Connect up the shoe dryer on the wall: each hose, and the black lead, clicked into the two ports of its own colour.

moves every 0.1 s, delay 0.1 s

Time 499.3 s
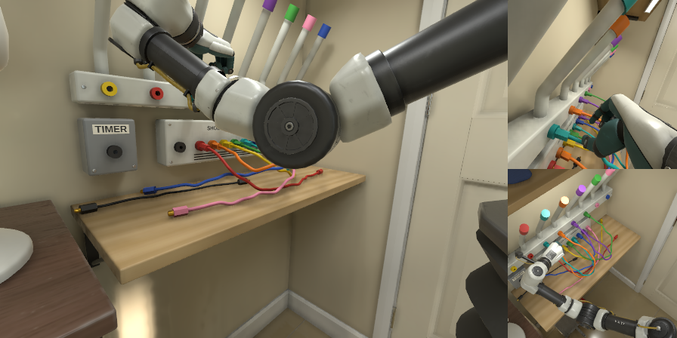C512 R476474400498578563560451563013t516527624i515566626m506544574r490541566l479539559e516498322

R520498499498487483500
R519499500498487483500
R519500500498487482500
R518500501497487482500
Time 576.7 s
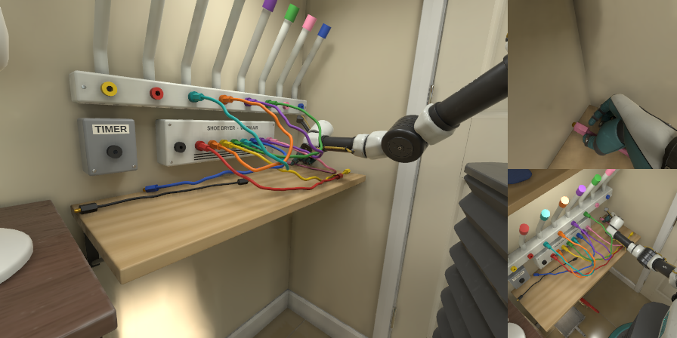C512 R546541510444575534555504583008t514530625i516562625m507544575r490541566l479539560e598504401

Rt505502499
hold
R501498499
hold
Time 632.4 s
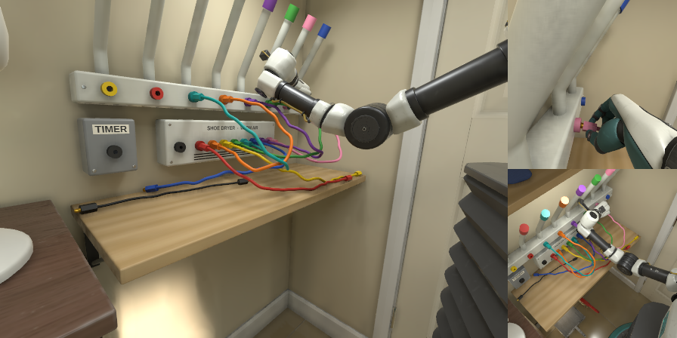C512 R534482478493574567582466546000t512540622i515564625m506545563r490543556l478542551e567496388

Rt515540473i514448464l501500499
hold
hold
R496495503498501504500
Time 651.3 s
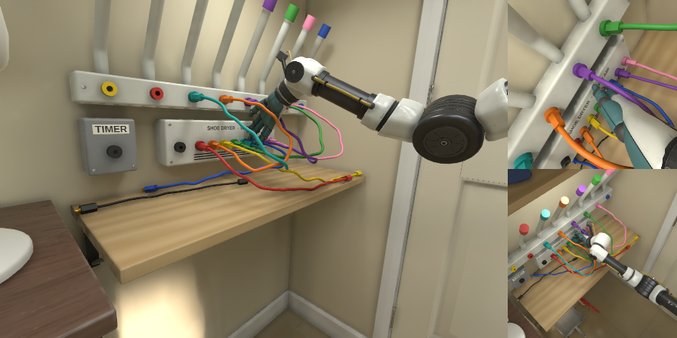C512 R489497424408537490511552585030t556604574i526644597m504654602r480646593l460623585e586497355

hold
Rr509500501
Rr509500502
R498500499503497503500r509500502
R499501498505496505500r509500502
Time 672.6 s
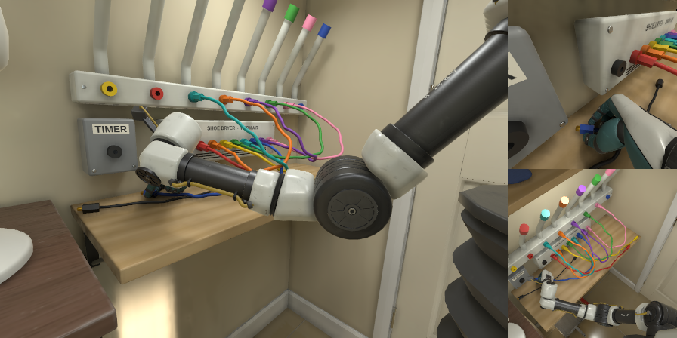C512 R439541392439578513525504597005t515532625i515562626m507544573r490540565l479539559e535520329

R499500497m500500497r500500497
R499500495t501516495m500500497r500500497l501501497
R499500494i502484494m500500497r500500497
R499500493
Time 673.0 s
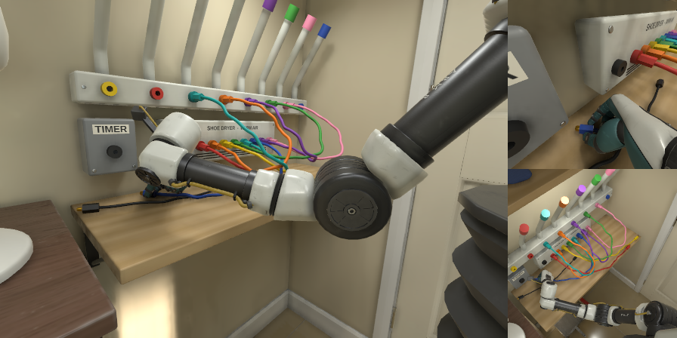C512 R439541391438578513525504597005t515532625i517561626m507544569r490540561l479540555e535520329

R499500493m500500497r500500497l500500498
hold
R500500496m500500497r500501497l500500498
hold
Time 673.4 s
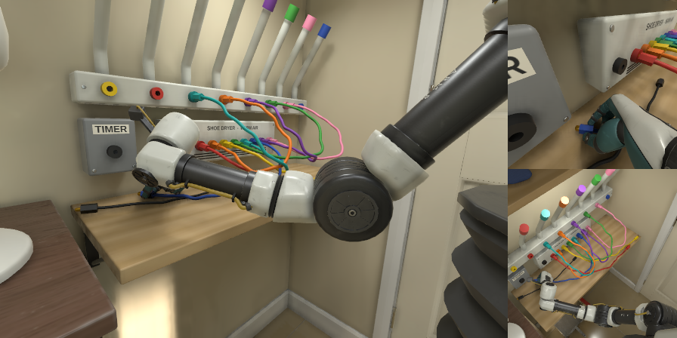C512 R439541390438578513525504597005t515532625i516560626m507544565r491541558l479540553e534520328

Rt501517495m500500497l500501498
Rm500501498r499501499
hold
hold
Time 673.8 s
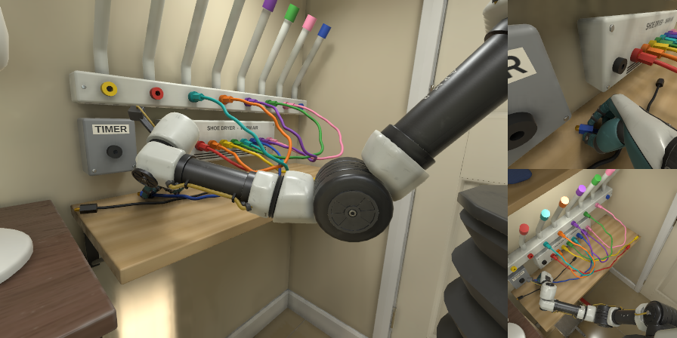C512 R439541390438578513525504597006t516532625i517560626m507545563r490542557l478541552e534520328

Rt501520493i502481493r500501499
Rt502530488i504472488r500501500
Rt503534485i505468485
Ri506468485r500501500
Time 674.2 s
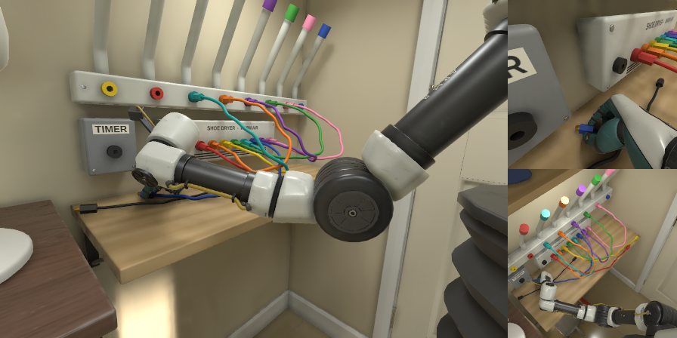C512 R439541390438578513525504597005t515532625i516559626m507545563r490542557l478541552e534520328

R502496497r500501499
R504493496i505469484l500501499
R506488495
R506484495t504528489i504476489m500500499
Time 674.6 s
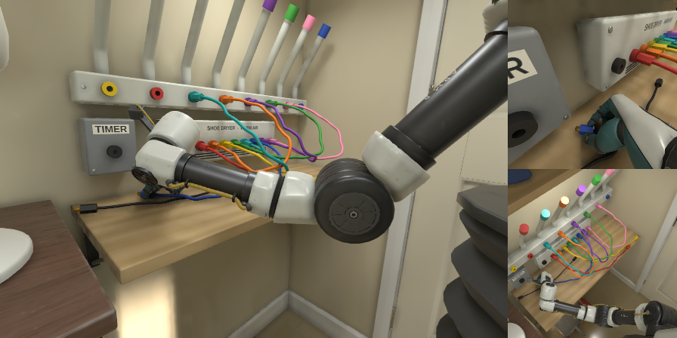C512 R440540389438578512525504597005t513532625i516558626m507545563r490543556l478542551e535521328

R506484495t503520494i502484494r500500499l500500499
R505487496t503519494i502485495
R504491498
hold
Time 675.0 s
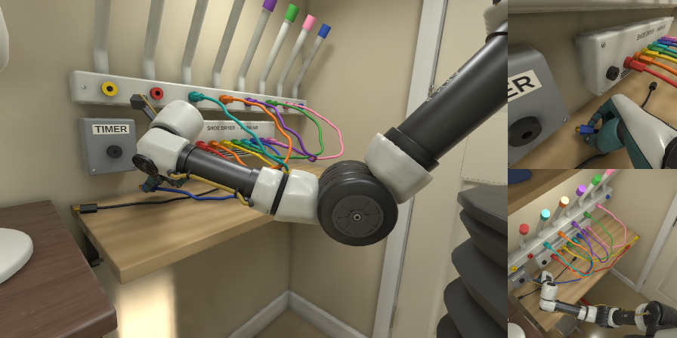C512 R441535387438578513525504597005t513531625i516559626m507545562r490543555l478542550e536521327

hold
hold
R502498496500498500500
R504497492500495500500
R507496484500490499500
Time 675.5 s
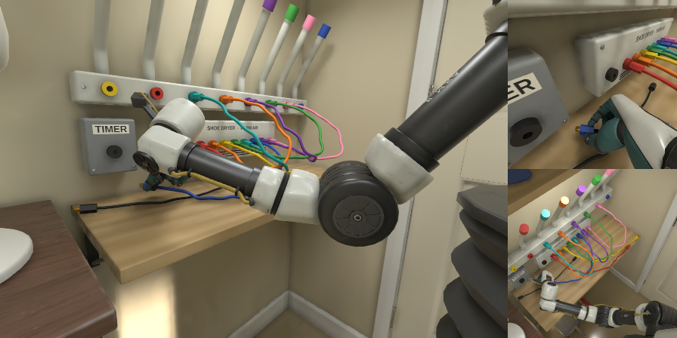C512 R442535386438578511523504597005t513532625i516559626m507545562r490543555l478542550e537522327

R510494478500486499500
R512494472500482499500
R513494470501481499500
R513495469501480499500
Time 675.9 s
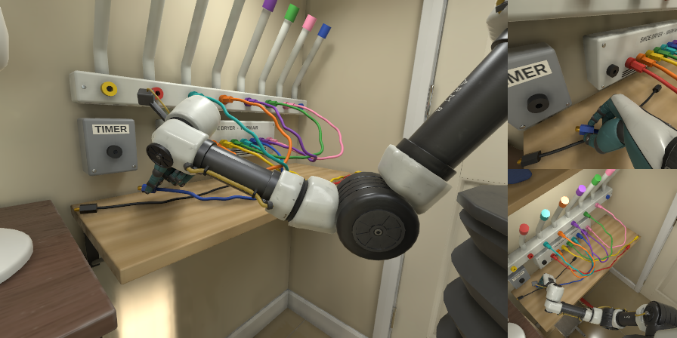C512 R445534377438579498503504600005t513532625i516559626m507545562r490543555l478542550e544527325

R513495470500480499500
R511496472500480499500
R510498473500480499500
R508500475500480499500i503483494r500500501
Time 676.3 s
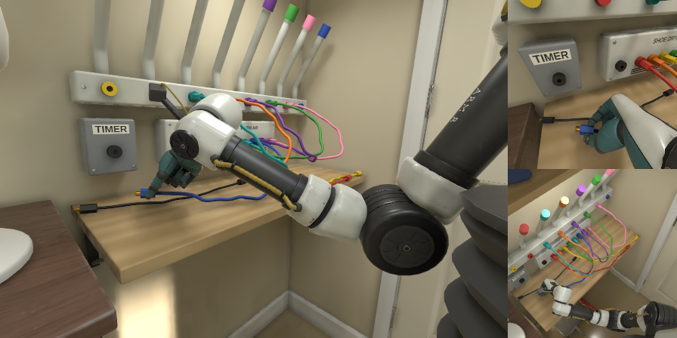C512 R449533366442579483477504597005t513532625i516559626m507545562r490543555l478542550e551530324

R507501476500481499500
R506501476500481499500
R506502476500481499500
R506501476500481499500
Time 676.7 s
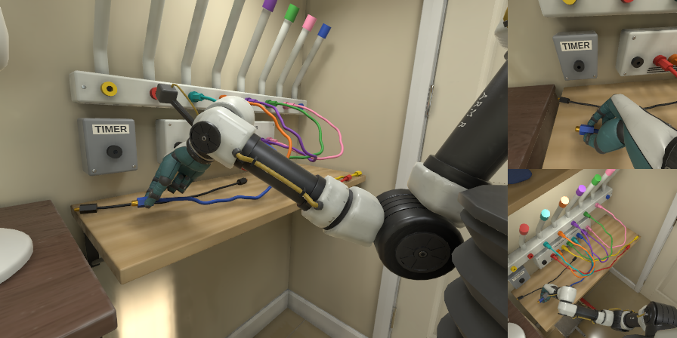C512 R452534356448580470454504589005t513532625i516559626m507545562r490543556l478542550e556532325

R506502477500482499500
R506507480500484499500
R504512484500487500500
R503514490
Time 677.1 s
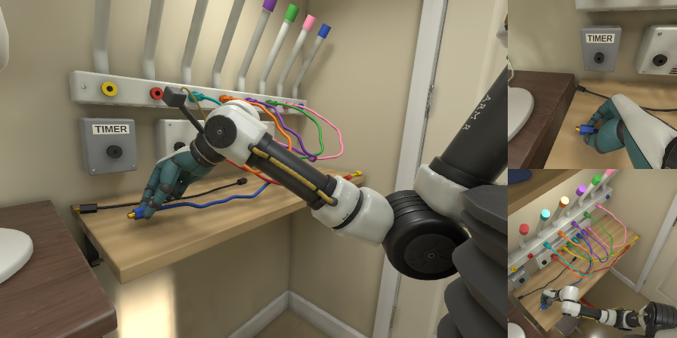C512 R454537349457581460437505578005t513532625i516559626m507545562r490543556l478542550e560532326

R501512495500497500500
R501507498
hold
R501500499
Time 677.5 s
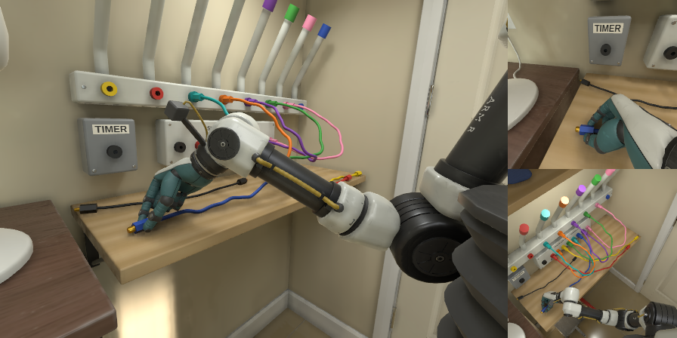C512 R454541348458581459435505576005t513532625i516559626m507545562r490543556l478542550e561533325

hold
hold
Rt501509498i501491498
Rt499500500i500499500
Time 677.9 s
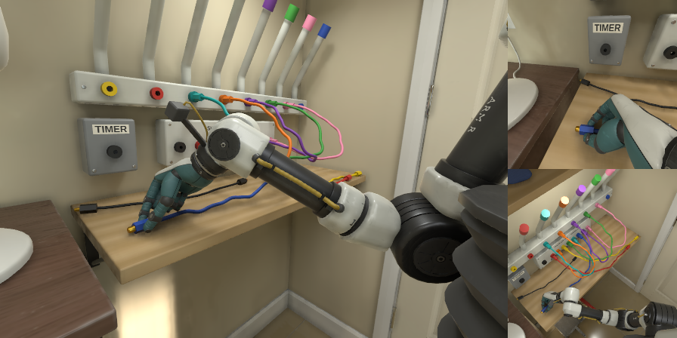C512 R454541348458581459435505576006t513531625i516560626m507545562r490543556l478542550e561533326

Rt500498500i500502500
Rt500496499i500504499
Rt500494499i499507499m500500502r500499502l500499501
Rt501495499i499507499m500500504r500497504l501498505
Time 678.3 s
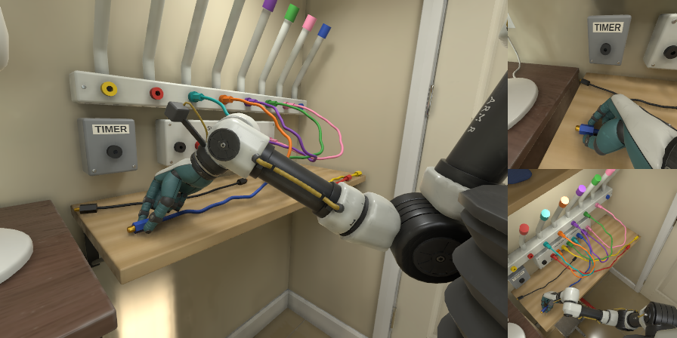C512 R454541348458581459435505576013t513526625i515564625m507545563r490542557l478541551e561533325

Rt501498500m499499508r500499505l501499504
Rt501502500i499504500m499499505r500499503l501499506
Rr500500502l500500503
Rm500500502r500500502l500500503
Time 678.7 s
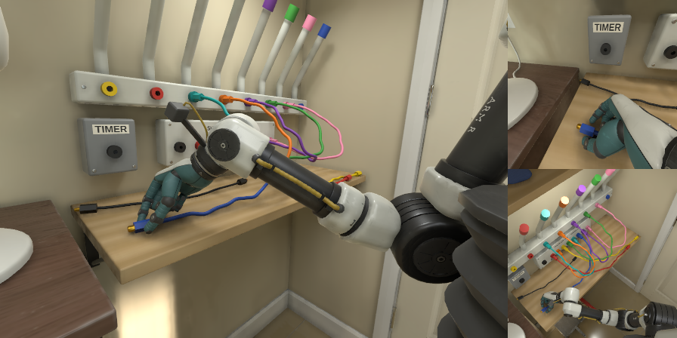C512 R454541348458581459435505576014t515527625i515568625m506544569r490541561l478540557e561533325

Ri499500500r500500502l500500502
Rt500501500m500500502r500500502
R501497499i500499500m500500502r500500502
R501494499m500500502r500500502l501499501
R501488499i500498500m500500502r500500502
R500482499m500500502
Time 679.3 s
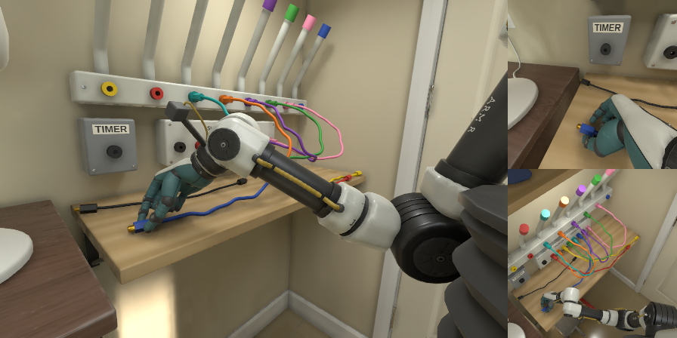C512 R454540348458581459435505576012t515528624i515568625m506543572r490541565l479539559e561533326

R500480499m500500502r500499501
R501482498
R506481497502500500500
R513476496504499499500
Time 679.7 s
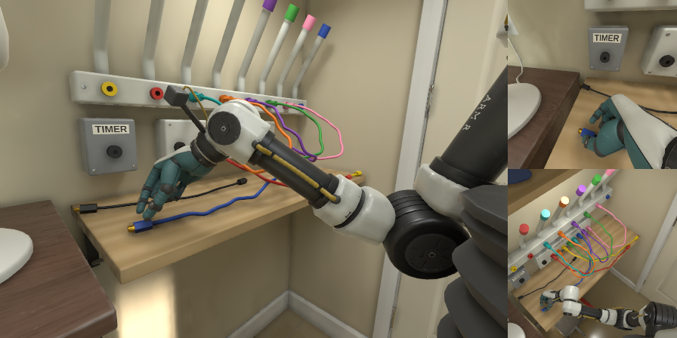C512 R454534348458581459435505576012t515528624i515567625m506543574r490540566l479539559e559532326

R522473497508499497500
R531477498512499495500
R535482499514499494500
R534486499514498494500
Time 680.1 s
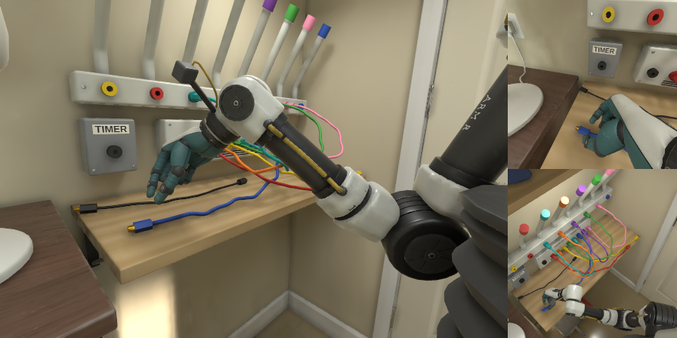C512 R465525347463588470434498575012t515528624i515567625m506543574r490540566l479539559e560533324

R527489500511498495500
R520492499508499497500
R512495499505500498500
R506497499
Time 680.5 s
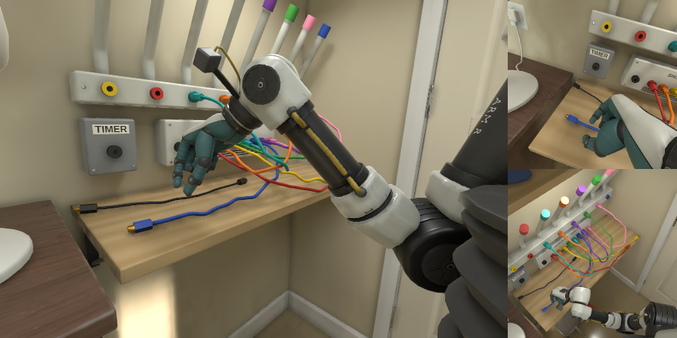C512 R473523348467592480433492574012t515528624i515567625m506543574r490540566l479539559e562534321

hold
hold
hold
hold
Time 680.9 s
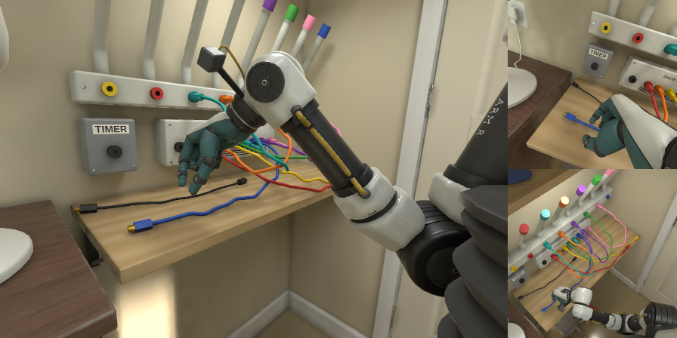C512 R473523348468593480433492574012t515528624i515567625m506543574r490540566l479539559e562534321

B499500499
B493497493
B481493481
B468488467
B457484456
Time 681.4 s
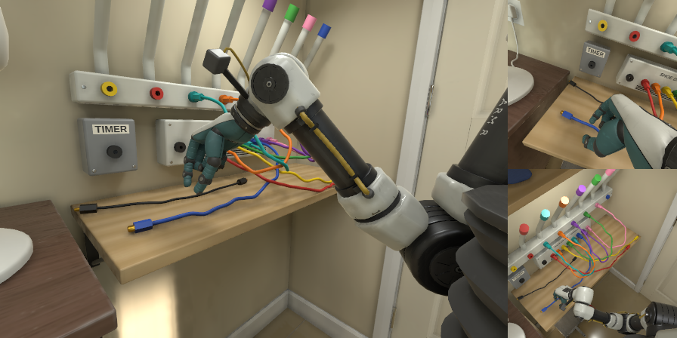C512 R483523354467593482437493577012t515528624i515567625m506543574r490540566l479539559e572534323

B450481450
B448482449
B452483452
B460486459
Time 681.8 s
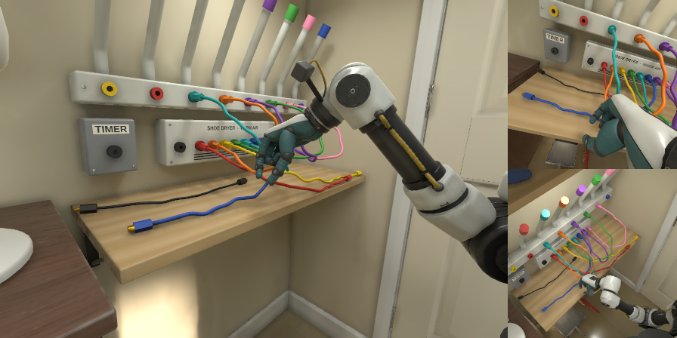C512 R516523369465592486447492584012t515528624i515567625m506543574r490540566l479539559e602534327

B471489470
B485495484
hold
hold
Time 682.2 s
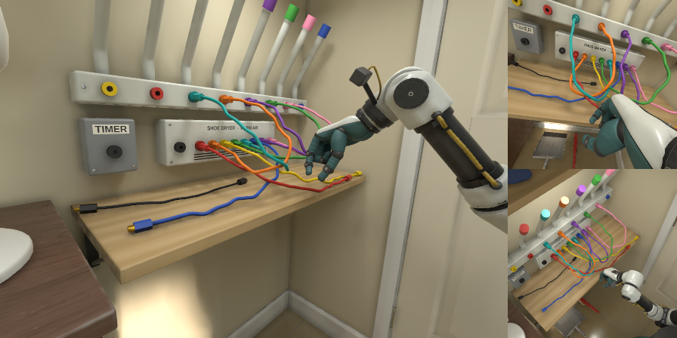C512 R535522375463592489453492588012t515528624i515567625m506543574r490540566l479539559e613534327

hold
hold
hold
hold
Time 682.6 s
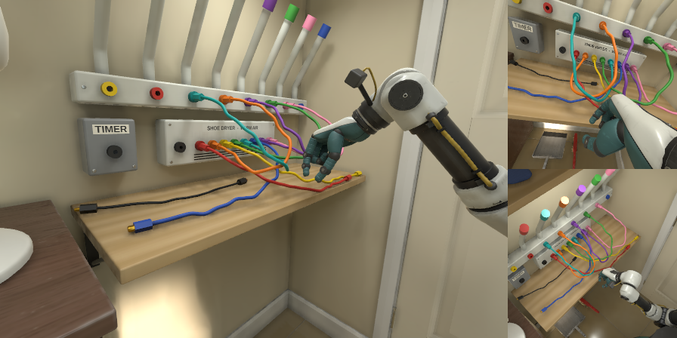C512 R534523375464593489453492588012t515528624i515567625m506543574r490540566l479539559e613534327

hold
hold
hold
hold
